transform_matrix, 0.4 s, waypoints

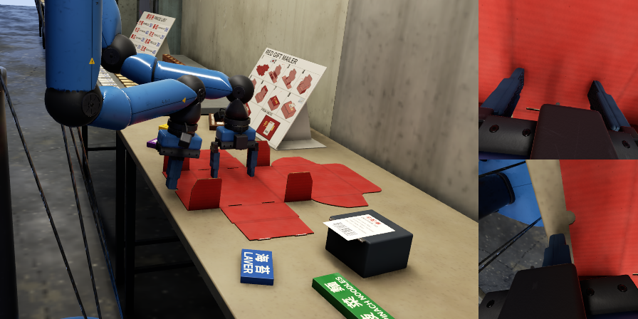R 289 -54 32, -14 0 -99, 99 -1 -14, 0. L 480 31 15, 0 0 -100, -100 0 0, 94. Base. Camera -31 -1183 503, 38 87 -32, 92 -37 8
right matrix: 0.006 0.990 -0.142 0.289 1.000 -0.006 0.001 -0.054 0.000 -0.142 -0.990 0.032; gripper: 0.000
left matrix: -0.002 -1.000 0.001 0.480 -1.000 0.002 -0.001 0.031 0.001 -0.001 -1.000 0.015; gripper: 0.094
base: 0.000 0.000 0.000

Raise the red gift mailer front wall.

right matrix: 0.006 0.990 -0.141 0.299 1.000 -0.006 0.004 -0.054 0.003 -0.141 -0.990 0.013
left matrix: 0.000 -1.000 0.003 0.479 -1.000 0.000 -0.003 0.031 0.003 -0.003 -1.000 0.002
